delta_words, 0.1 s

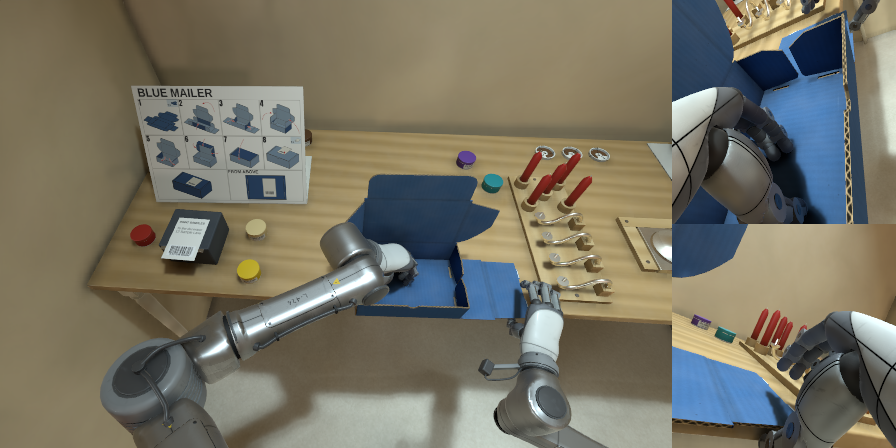R 396 727 311, 15 69 71, 40 -70 59, 64, tips 12 10 134, 24 91 135, 6 91 135, -11 92 131. L 120 724 354, 3 100 -4, -88 1 -47, 48, tips 13 -19 134, 25 -83 135, 6 -83 135, -11 -84 131. Base. Camera 743, -1 81 59, 100 1 0

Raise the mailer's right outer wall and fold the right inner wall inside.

R right 8 up 27 away 5 tipnear 4 cw 2 tipleft 9 open 1t500500500m500500500r500501500 L left 1 down 13 near 1 tipright 1 close 3t501496499i500500500m500500501r500501500
